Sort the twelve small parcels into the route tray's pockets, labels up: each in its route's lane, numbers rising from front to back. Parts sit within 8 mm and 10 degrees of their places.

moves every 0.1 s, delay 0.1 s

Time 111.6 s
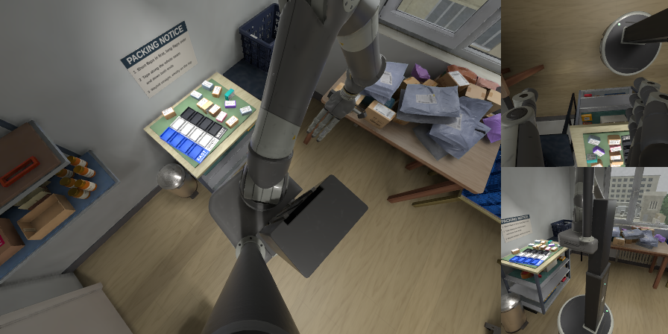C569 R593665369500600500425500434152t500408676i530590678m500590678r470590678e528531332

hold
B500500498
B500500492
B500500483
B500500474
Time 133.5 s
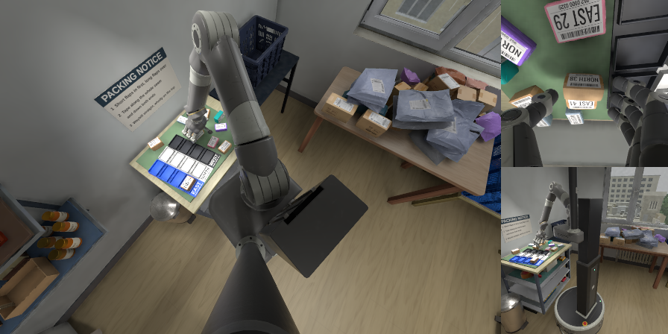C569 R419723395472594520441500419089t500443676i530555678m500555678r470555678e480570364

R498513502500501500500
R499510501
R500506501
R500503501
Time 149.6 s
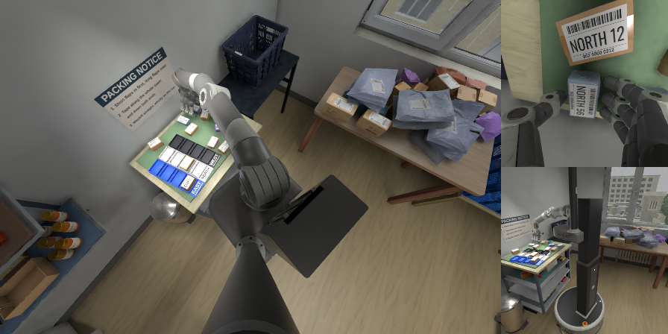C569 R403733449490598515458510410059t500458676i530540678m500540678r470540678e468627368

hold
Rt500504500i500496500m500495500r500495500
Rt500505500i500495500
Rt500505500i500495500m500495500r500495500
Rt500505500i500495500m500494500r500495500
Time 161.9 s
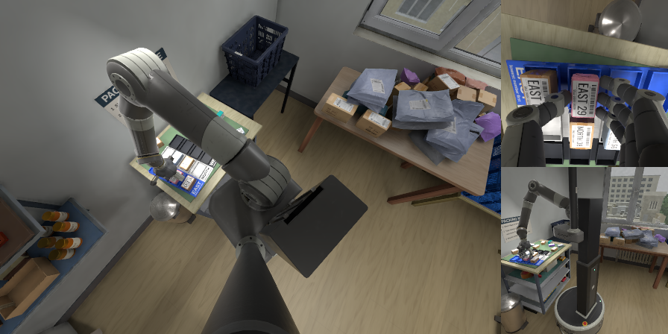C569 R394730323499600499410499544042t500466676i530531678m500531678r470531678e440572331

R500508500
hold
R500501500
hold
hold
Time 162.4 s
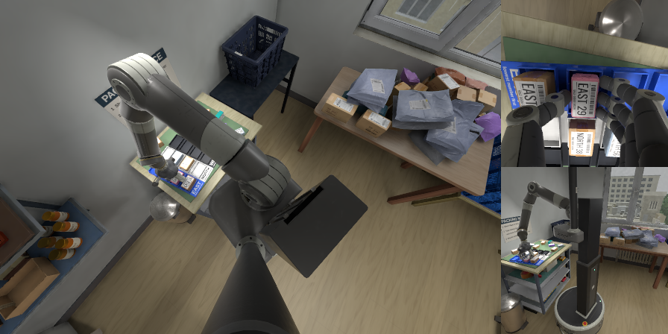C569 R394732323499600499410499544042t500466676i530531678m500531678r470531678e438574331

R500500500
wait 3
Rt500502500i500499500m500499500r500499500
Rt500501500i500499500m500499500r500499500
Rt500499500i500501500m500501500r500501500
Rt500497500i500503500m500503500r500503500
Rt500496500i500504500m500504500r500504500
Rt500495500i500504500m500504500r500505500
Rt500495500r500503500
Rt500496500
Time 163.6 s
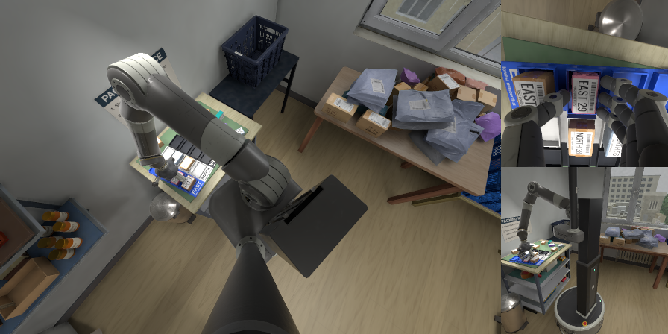C569 R394733323499600499410499544048t500463676i530535678m500535678r470535678e438574331

Rt500498500
hold
R500497500
R500490500i500501500m500501500
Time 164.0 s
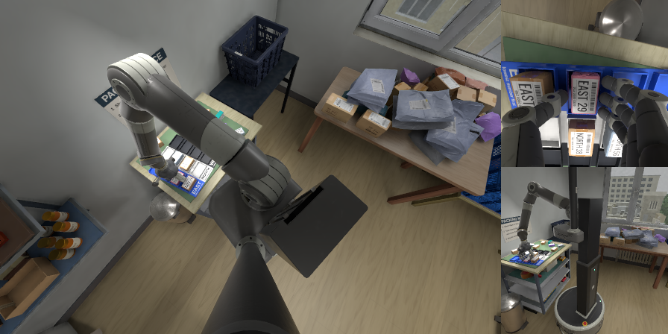C569 R394732323499600499410499544053t500460676i530536678m500536678r470537678e438574331

R500483500r500501500
R501481500i500501500m500501500
R501484500i500501500m500501500
R500491501
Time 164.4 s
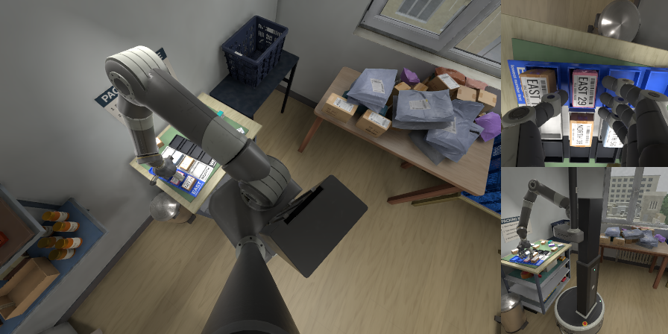C569 R394726323499600500410499544054t500460676i530537678m500537678r470537678e440570331

R500498500
hold
hold
R506494509500498500500t500493500i500507500m500507500r500507500
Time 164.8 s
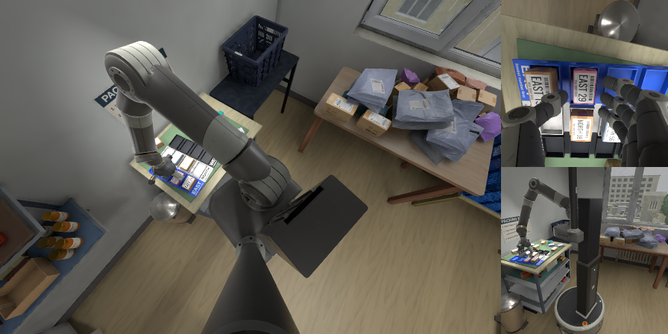C569 R394724323499600500410499544054t500460676i530538678m500538678r470537678e442568331

R513489520500496500500t500485500i500516500m500516500r500516500
R522490533500494500500t500484500i500516500m500516500r500516500
R527495541500492499500r500511500
R530498546500491499500
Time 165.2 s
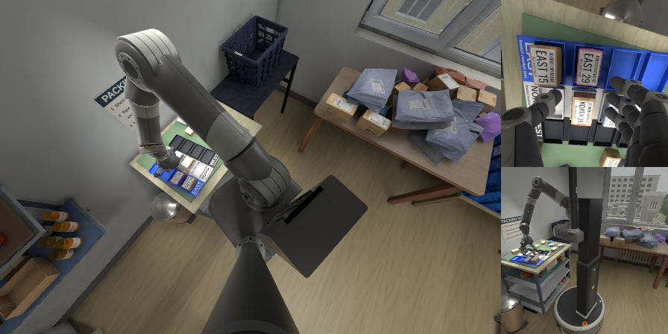C569 R401721333499600500407499537082t500447676i530552678m500552678r470552678e447565336

R530499547500491500500
R531499547500491500500e534501530
R531499546500491500500e535503529
R530500547500491500500e534504526
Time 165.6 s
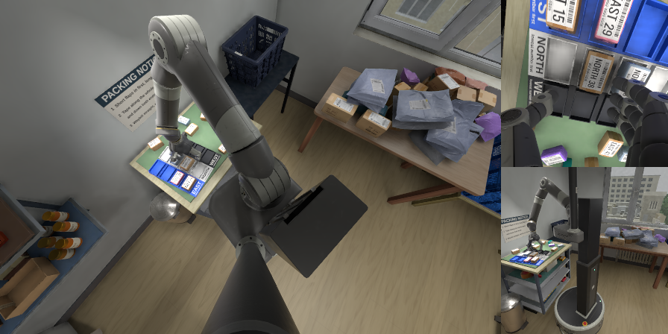C569 R415720354499600499403499523088t500444676i530554678m500554678r470554678e461564349

R530500547500491499500e534505523
R531500546501491499500e535507522
R531501546501491500500e535507520
R530500547500491500500
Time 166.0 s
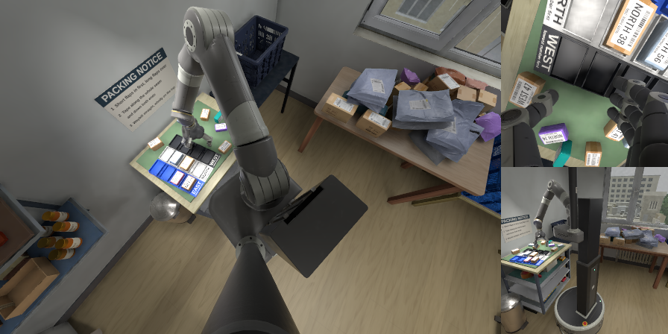C569 R428720375500600500400500509088t500443676i530555678m500554678r470554678e477567360

R530500546500491500500
R531501546500491500500
R530503546501491500500
R529507545501491500500
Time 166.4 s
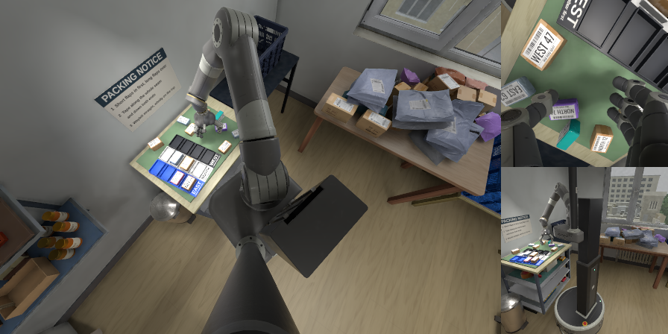C569 R441720396500600499400500495088t500443676i530555678m500554678r470554678e492571368

R527511541500492499500
R520515529500494499500
R511517518501496500500
R505512508
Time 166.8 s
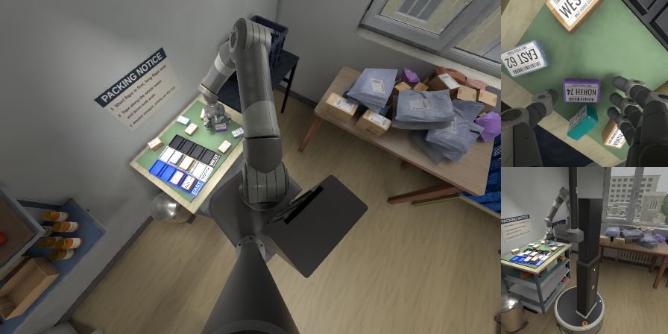C569 R451726411500600499401500484088t500443676i530555678m500554678r470554678e501580373

hold
hold
hold
hold
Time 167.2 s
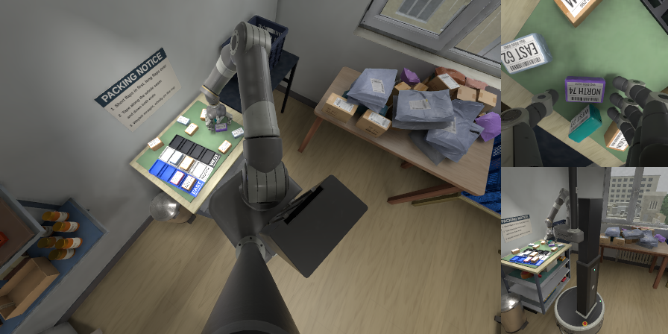C569 R452728412500600500401500483088t500443676i530555678m500554678r470554678e502582374

R499506500
R499512500
R499514500
R499512501e500512504
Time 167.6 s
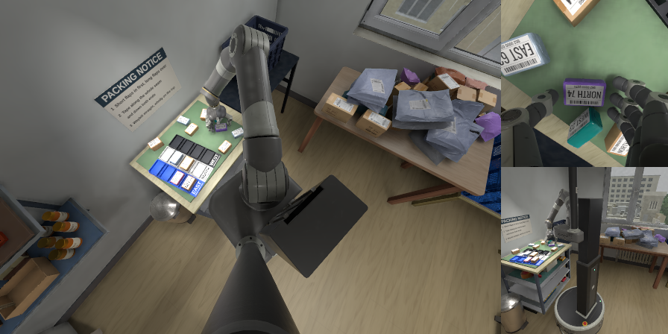C569 R452731412500600500401500483088t500443676i530555678m500554678r470554678e501584375

R500510500
R500507500
hold
hold
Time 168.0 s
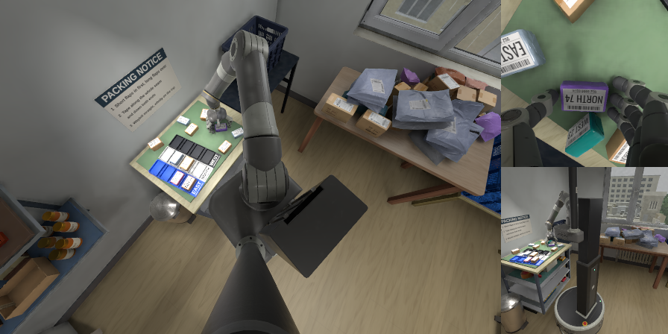C569 R452736412500600500401500483088t500443676i530555678m500554678r470554678e501588376

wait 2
Rt500505500i500496500m500496500r500496500
Ri500495500m500495500r500495500
Rt500505500i500495500m500495500r500495500
Rt500505500i500495500m500495500r500495500
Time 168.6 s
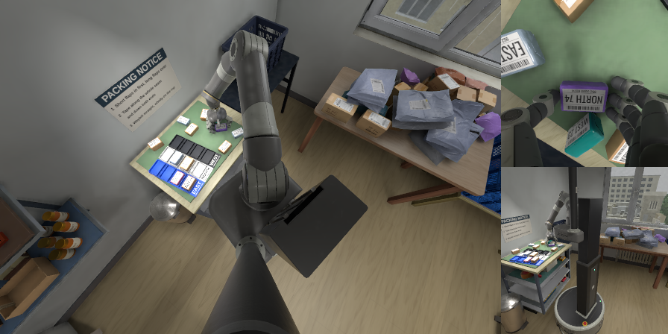C569 R452735412500600500401500483081t500447676i530551678m500551678r470551678e501588376

Rt500505500i500495500m500495500r500495500
Rt500501500i500495500m500495500r500495500
Ri500495500m500501500r500500501
Rt500501500i500500501m500499500r500500501
Rt500505500i500499500m500499500r500498500
Rt500507500m500497500
R500498500t500506500
R498488499500499500500i500497500m500496500r500497500
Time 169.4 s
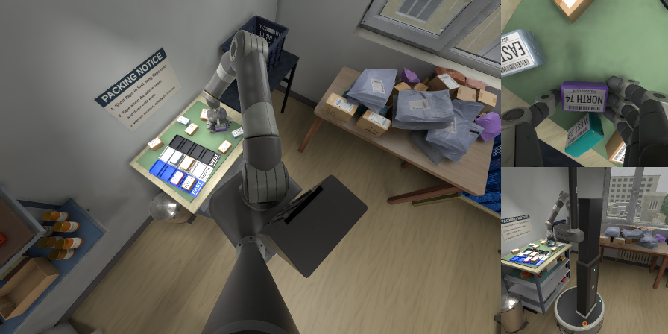C569 R452735412500600500401500483075t500450676i530546678m500548678r470547678e501588376

R494477496500497500500
R483471489500494500500t500505500
R471472482500491500500
R461479476500488499500
